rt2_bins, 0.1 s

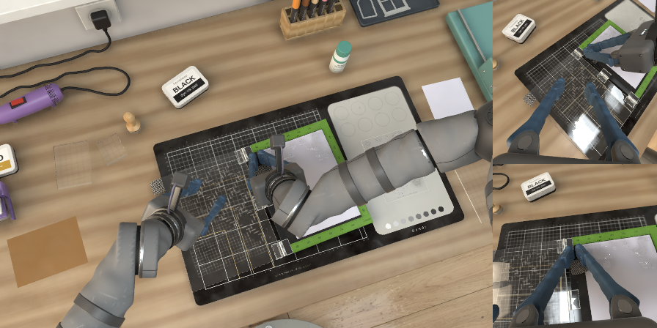R 566 -262 787, 62 -18 -77, -28 -96 0, 4. L 556 -118 842, 20 -61 -77, -95 -31 0, 44. Camera 345 -25 1768, 22 -20 -95, -61 -79 3

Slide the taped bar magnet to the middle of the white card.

0 125 130 128 128 128 139 241 128 128 128 128 128 128 165
